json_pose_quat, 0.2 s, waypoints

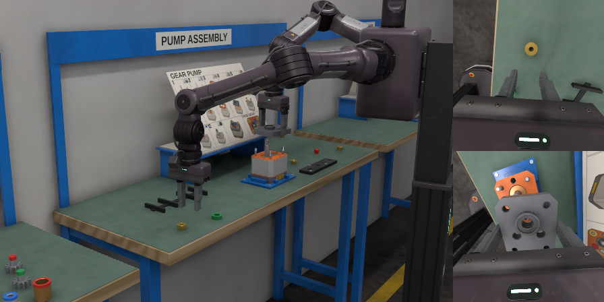R 431 43 1026, 0 -1 -100, 93 -38 0, 92. L 461 558 911, 0 0 -100, 100 -3 0, 39. Base. Camera -281 1793 1444, 44 -86 -26, -89 -46 1
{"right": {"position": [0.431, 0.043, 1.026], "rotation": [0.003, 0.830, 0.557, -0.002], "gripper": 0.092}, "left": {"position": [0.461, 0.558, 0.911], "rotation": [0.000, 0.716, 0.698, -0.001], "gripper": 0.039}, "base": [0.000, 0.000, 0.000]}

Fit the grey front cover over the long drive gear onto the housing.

{"right": {"position": [0.427, 0.070, 1.028], "rotation": [-0.001, 0.784, 0.621, 0.003], "gripper": 0.079}, "left": {"position": [0.462, 0.588, 0.904], "rotation": [0.002, 0.711, 0.703, 0.002]}}
